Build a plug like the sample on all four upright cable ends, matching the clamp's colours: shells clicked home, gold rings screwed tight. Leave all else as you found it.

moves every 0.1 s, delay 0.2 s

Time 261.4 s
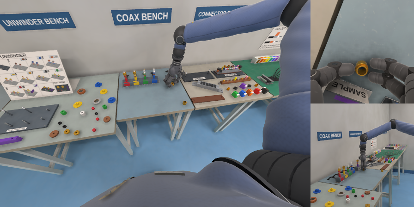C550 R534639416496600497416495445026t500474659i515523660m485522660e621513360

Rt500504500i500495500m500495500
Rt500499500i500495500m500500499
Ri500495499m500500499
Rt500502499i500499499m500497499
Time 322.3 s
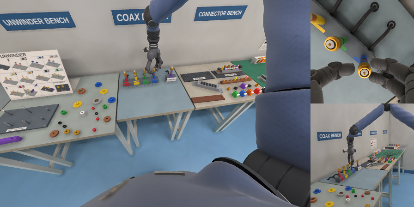C550 R496615427500600500565500576027t500475659i515524660m485524660e563469356

Rt500505500i500495500m500495500e505508505
Re507510507
Ri500495500m500495500
Rt500503500i500495500m500501500
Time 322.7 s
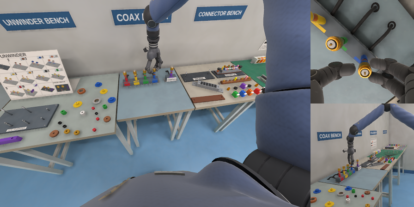C550 R496614427500600500565500576022t500477659i515522660m485522660e564469356

R499499498500502500500t500498500i500495500e503508505
R499498498500505500500t500499499i500499499m500498499e509513508
R499499499500516500500t500501498i500497498m500495498e514519511
R499499499500529499500t500505497i500495497m500493497
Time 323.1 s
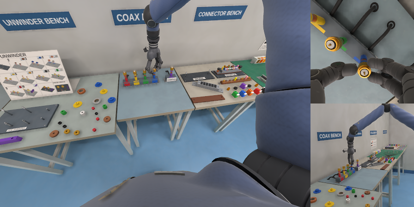C550 R496615427500600500567500574019t500479659i515519661m485521661e565471357

R499499499500542499500t500506497i500494497m500493497
R498498498500550500500
R498498498501554500500t500505498i500494497m500493497
R499498498501554500500
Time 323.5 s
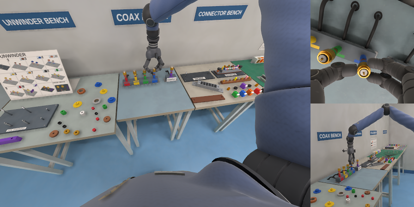C550 R496615427500600500593500537016t500481657i515518660m485519660e571477360

R499498498500554500500
R499498498500553500500e508519509
R498498498500553499500
R498498497500552499500m500494498
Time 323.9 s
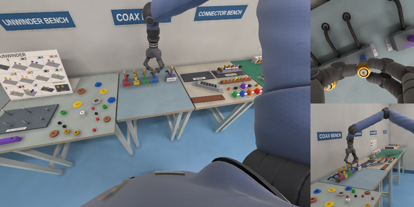C550 R496615428500600500592500462015t500480657i515518660m485518660e577485364

R498498497500552500500
R498498497501552500500e508518507
R498498497501552500500
R498498497500553500500
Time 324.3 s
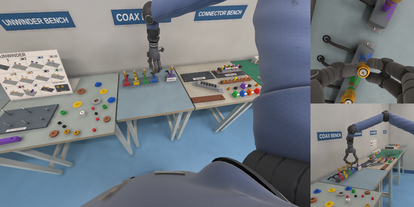C550 R496615428500600499542500409015t500480658i515517660m485517660e581492367

R498498498500553500500e504518507
R498498498500552499500
R498498498501552499500
R498498497501552499500e504515505
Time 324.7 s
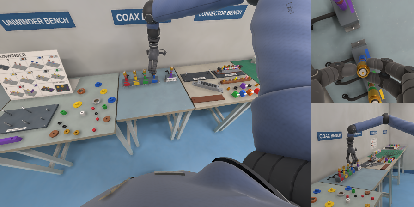C550 R497615428500600500468500405015t500479658i515517660m485517660e584499369

R498498497500553500500
R498498498500552500500e502515505
R498498498500552500500
R498498497501551499500e501513504
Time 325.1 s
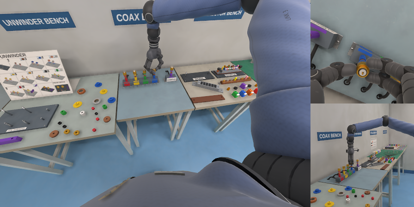C550 R497615427500600500412500453015t500479658i515516659m485516660e587505371

R497498497500551499500t500507497i500497499m500496498
R497498497500550500500
R497498498500549500500e500512504
R498499497500548499500e498505502
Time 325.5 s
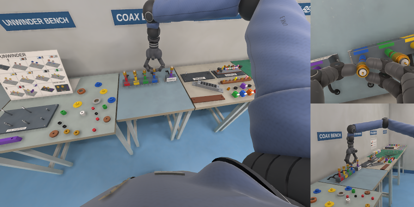C550 R497615427500600500403500523015t500479658i515516659m485517660e588510372

R497499497500547499500e495495500
R497499498501547500500
R497499498501549500500e499506502
R497499498500542500500
